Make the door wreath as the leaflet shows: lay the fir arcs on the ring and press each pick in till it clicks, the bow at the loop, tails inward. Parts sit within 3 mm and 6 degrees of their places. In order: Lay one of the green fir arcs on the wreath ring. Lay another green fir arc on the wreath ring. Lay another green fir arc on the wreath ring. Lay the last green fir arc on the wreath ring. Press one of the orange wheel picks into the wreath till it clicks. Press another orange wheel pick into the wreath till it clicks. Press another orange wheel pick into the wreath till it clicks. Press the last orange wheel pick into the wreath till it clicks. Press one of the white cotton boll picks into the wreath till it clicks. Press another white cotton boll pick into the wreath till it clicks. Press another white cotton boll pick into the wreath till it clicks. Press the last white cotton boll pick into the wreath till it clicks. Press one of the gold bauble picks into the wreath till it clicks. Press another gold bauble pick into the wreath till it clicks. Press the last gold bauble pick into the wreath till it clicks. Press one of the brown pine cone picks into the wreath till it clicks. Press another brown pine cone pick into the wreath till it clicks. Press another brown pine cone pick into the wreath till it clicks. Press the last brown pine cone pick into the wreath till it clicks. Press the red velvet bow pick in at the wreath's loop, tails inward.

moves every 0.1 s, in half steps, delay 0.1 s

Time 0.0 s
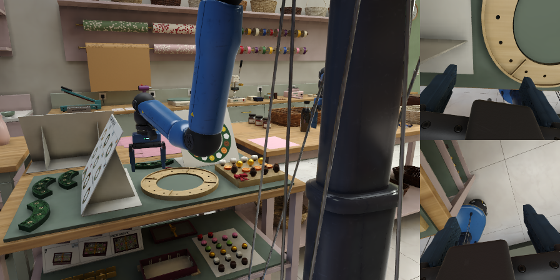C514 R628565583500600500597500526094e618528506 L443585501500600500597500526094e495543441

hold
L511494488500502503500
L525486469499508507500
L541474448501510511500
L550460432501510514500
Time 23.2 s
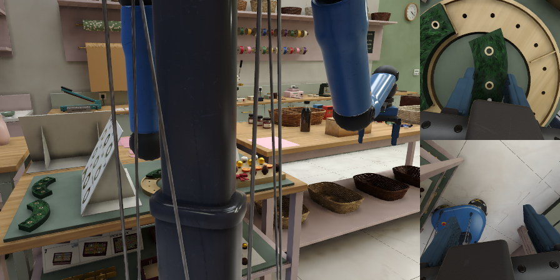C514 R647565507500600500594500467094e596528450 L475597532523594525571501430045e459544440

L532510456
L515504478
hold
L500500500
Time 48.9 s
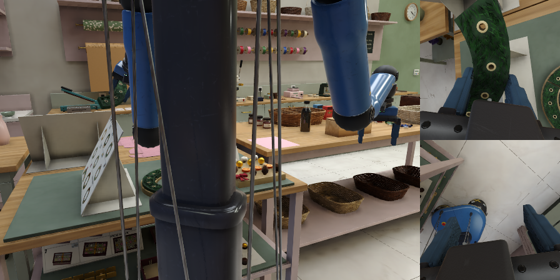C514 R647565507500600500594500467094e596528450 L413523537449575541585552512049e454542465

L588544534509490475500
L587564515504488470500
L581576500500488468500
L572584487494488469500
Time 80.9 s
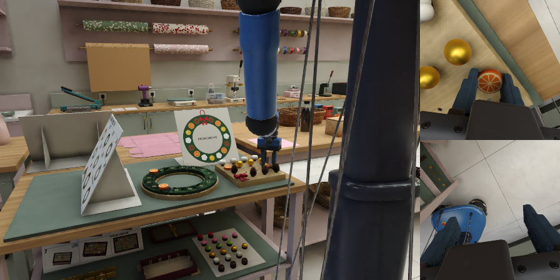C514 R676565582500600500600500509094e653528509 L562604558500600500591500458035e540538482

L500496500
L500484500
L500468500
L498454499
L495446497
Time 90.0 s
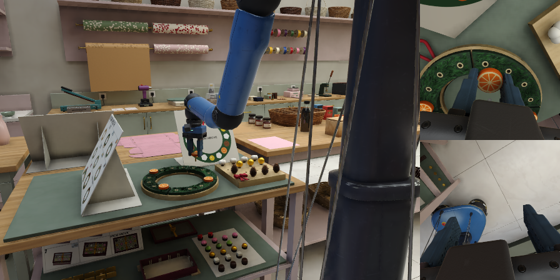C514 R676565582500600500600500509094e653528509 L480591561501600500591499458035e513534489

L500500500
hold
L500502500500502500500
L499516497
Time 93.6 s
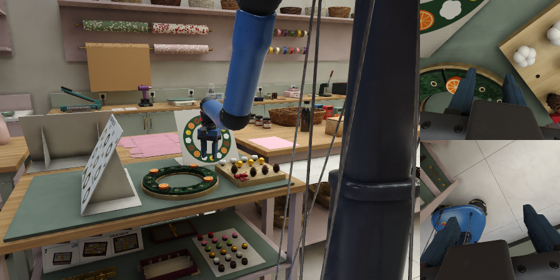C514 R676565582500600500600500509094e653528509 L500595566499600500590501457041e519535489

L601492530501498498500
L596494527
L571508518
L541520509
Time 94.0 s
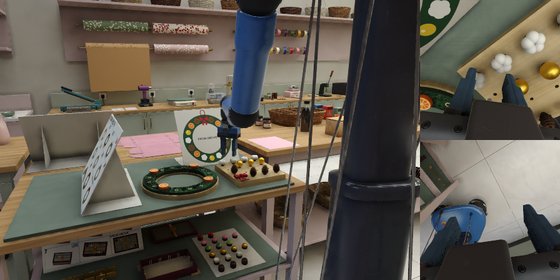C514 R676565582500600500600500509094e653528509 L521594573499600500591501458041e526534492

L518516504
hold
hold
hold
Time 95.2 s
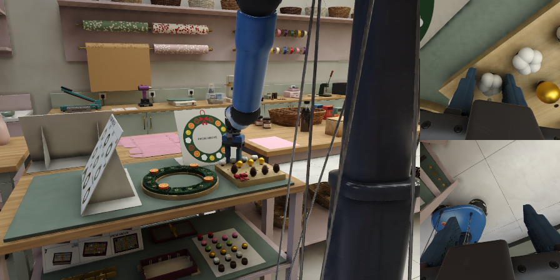C514 R676565582500600500600500509094e653528509 L524604574500600500591499458041e528532495

hold
hold
hold
hold
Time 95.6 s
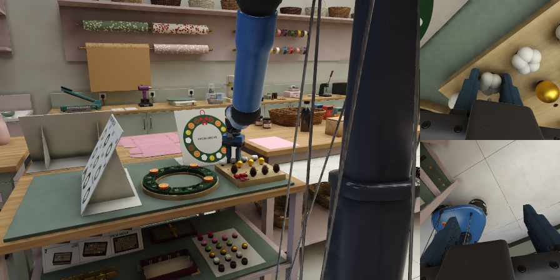C514 R676565582500600500600500509094e653528509 L524604574500600500591499458032e528532495

hold
L498498499
L498484499
L500468500
L500454500
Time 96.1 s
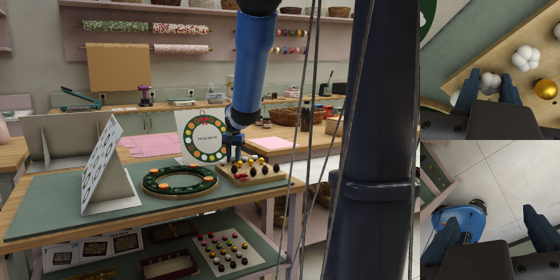C514 R676565582500600500600500509094e653528509 L524602574500600500591500458032e528533495

L498446496
L482448480
L466458460
L450478443
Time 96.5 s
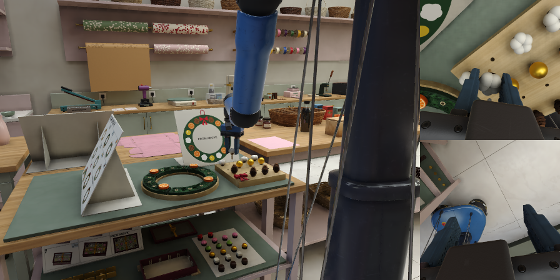C514 R676565582500600500600500509094e653528509 L522591571500600500591500458032e528534492

L439494432
L434500428
L433498430
L433496433
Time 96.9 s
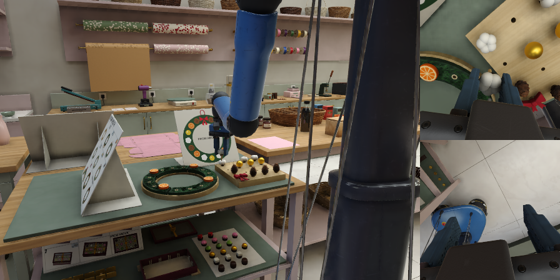C514 R676565582500600500600500509094e653528509 L507589554501600500591499458032e524540477

L439498439499502502500
L458512458
L477522476
L489518491
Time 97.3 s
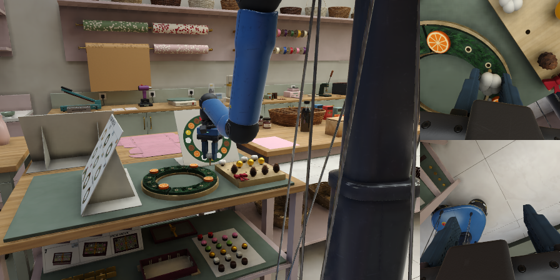C514 R676565582500600500600500509094e653528509 L497590545500600500590499457032e523542471

L497506498
hold
hold
hold
hold
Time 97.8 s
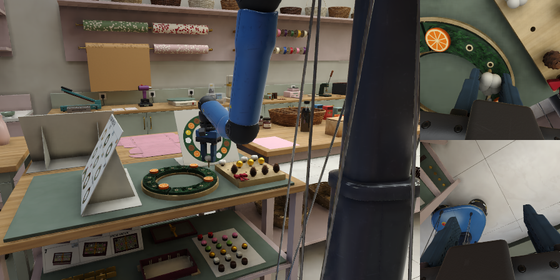C514 R676565582500600500600500509094e653528509 L497592544500600500590500457032e523542470

L499514497
L500530496
L500536496502498501500
L501536498
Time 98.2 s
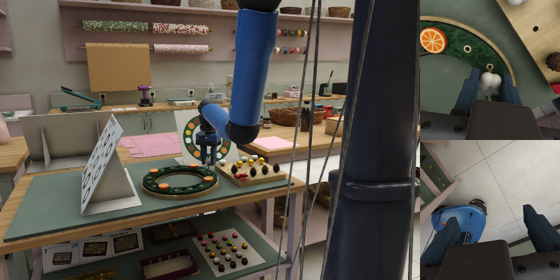C514 R676565582500600500600500509094e653528509 L497596544500600500590500457032e523542469

L500536500
L500532500
L499528502
L500524500
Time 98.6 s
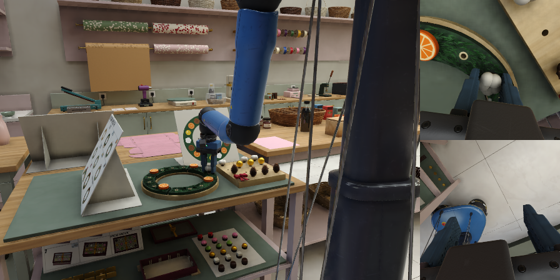C514 R676565582500600500600500509094e653528509 L497603544500600500591500458032e524542468

L500520500
L501518498
L501504498
L501488498
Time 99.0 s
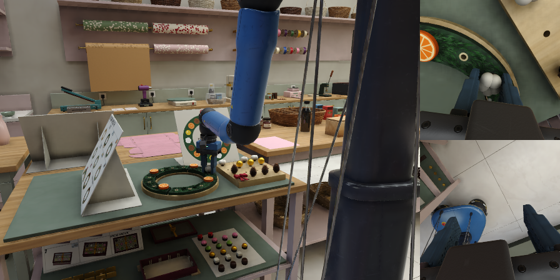C514 R677565582500600500600500509094e653528509 L496604544499600501591501458031e523542469

L501486498
hold
hold
hold
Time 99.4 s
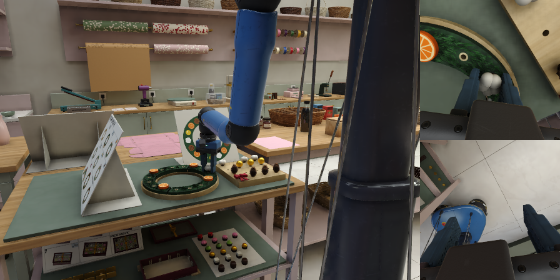C514 R676565583500600500600500509094e653528509 L496602544500600500591500458031e524542468

hold
L501496503500500500500
hold
L502502501
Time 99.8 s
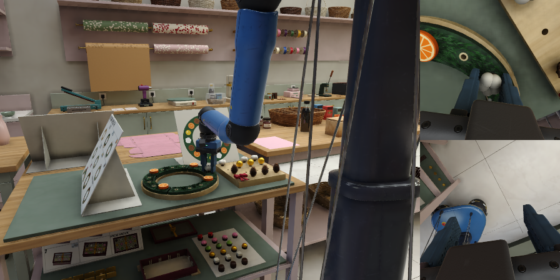C514 R676565582500600500600500509094e653528509 L496602544500600500591500458031e524542468

L503508499500500500510
hold
hold
L500500500
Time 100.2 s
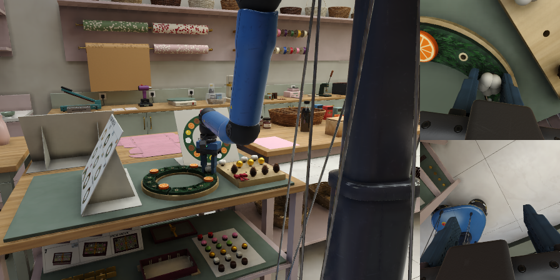C514 R676565582500600500600500509094e653528509 L497603544500600500591500458041e524542469

L498498499
L498488499
L501476498
L501462498
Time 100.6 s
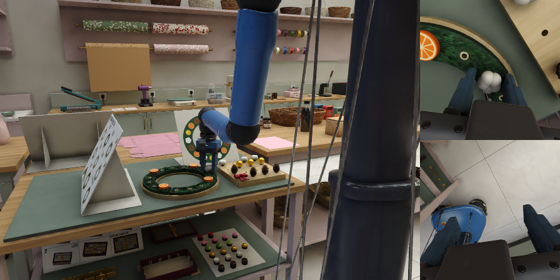C514 R676565582500600500600500509094e653528509 L496602544500600500591500458041e524542469

L505458503
L523470524498500499500
L547486546496500500500
L560496558496500500500
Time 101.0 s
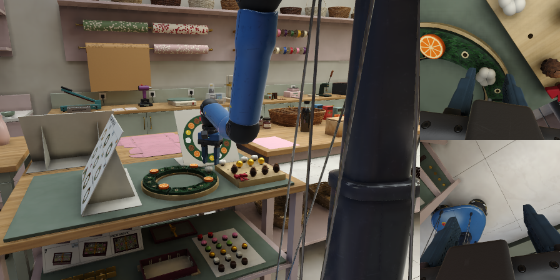C514 R676565582500600500600500509094e653528509 L502594549500600499591499458041e524541473

L566500564496500500500
L568500565
L569496564
L571496560
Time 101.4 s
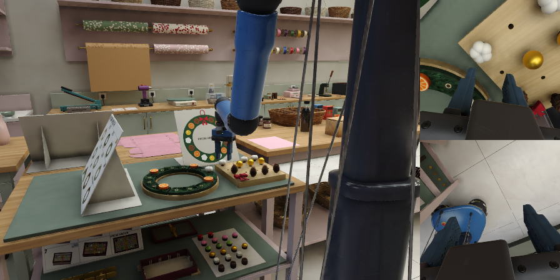C514 R676565583500600500600500509094e653528509 L515594562500600496591499458041e525538483

L572496559
L573500557504500498500
L571506553506498499500
L553510540504498500500
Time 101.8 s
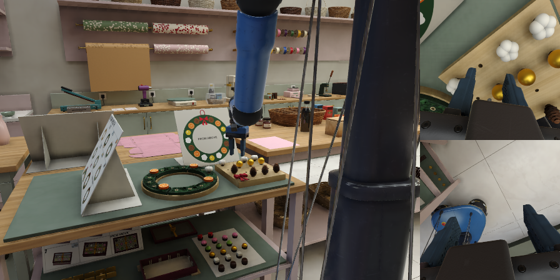C514 R676565582500600500600500509094e653528509 L532595576500600498591499458041e531531497

L534512525504500500500
L517508511
hold
hold
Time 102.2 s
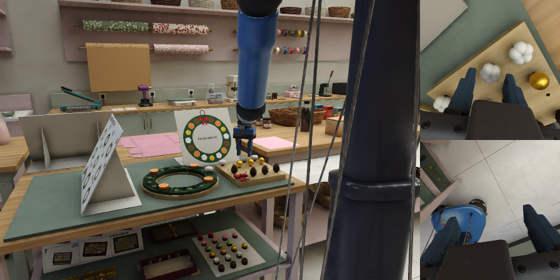C514 R676565582500600500600500509094e653528509 L537597579500600500591500458041e533530500

hold
L500522500
L502542501
L502536501
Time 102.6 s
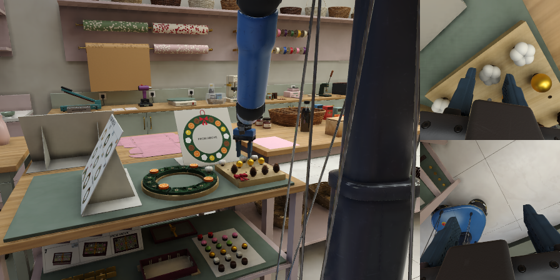C514 R676565582500600500600500509094e653528509 L537601579500600500591500458041e533529500

L500520500
hold
L501502498
L500500500500500500460
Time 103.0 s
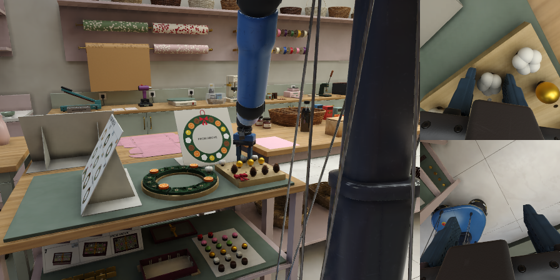C514 R676565582500600500600500509094e653528509 L537604579500600500591500458041e533529501

hold
L500498500
hold
hold
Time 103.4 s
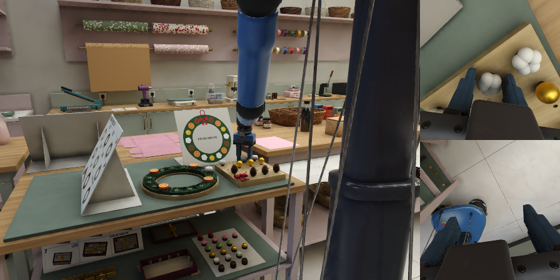C514 R676565582500600500600500509094e653528509 L537604579500600500591500458036e533529501

hold
L500496500
L500484500
L500468500
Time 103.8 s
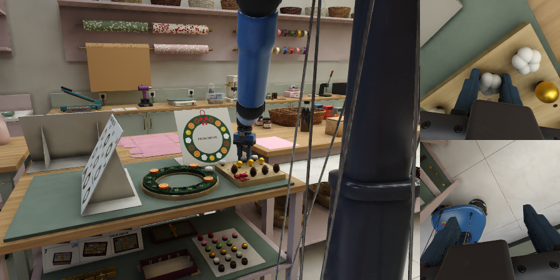C514 R676565582500600500600500509094e653528509 L537603579500600500591500458031e533529501

L499454497
L496446495
L479450473
L458458446
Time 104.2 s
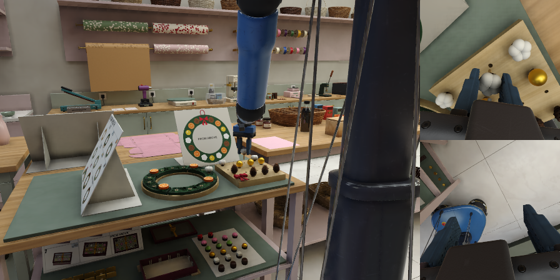C514 R676565582500600500600500509094e653528509 L536592577500600500591500458031e532531497

L443472425
L438484414
L436492409500502500500
L436496409
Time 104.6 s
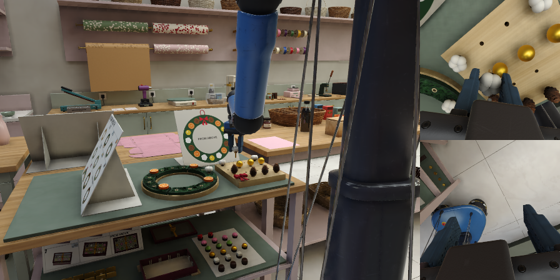C514 R676565582500600500600500509094e653528509 L524587562500600501591500458031e529538485

L438498410
L438500410
L438500410
L439500408
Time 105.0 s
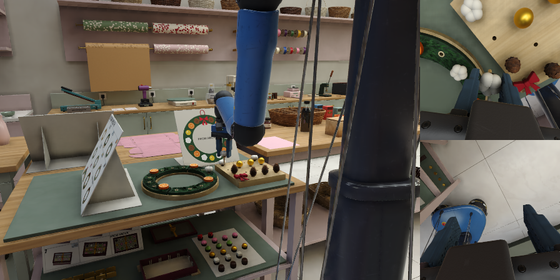C514 R676565582500600500600500509094e653528509 L509587540501600501591500457031e527543463

L440500407
L439502408
L441506409
L445514414
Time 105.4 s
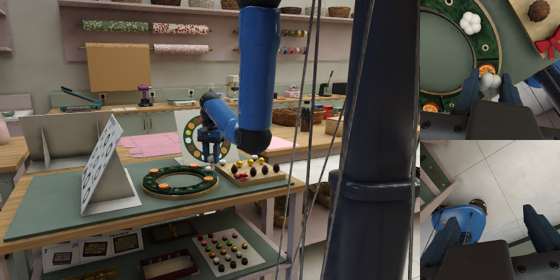C514 R676565582500600500600500509094e653528509 L498587523501600501591500457031e529544452

L459524437
L475528461
L488520481
L496508495
